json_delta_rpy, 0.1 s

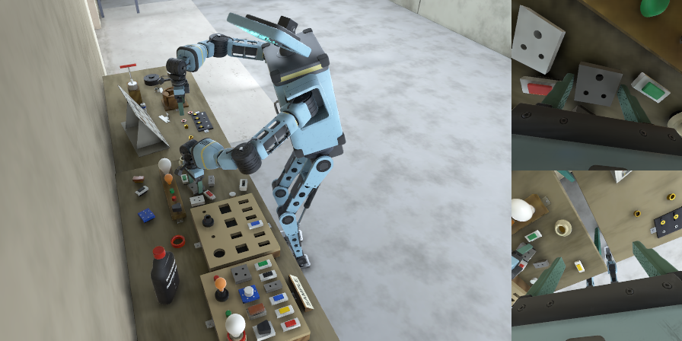R 559 -78 267, 1 0 -100, 0 -100 0, 110. L 517 244 30, 0 0 -100, 50 -86 1, 72. Base. Camera 368 1680 1258, -7 -77 -63, -99 11 -2

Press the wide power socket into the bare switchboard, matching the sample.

{}
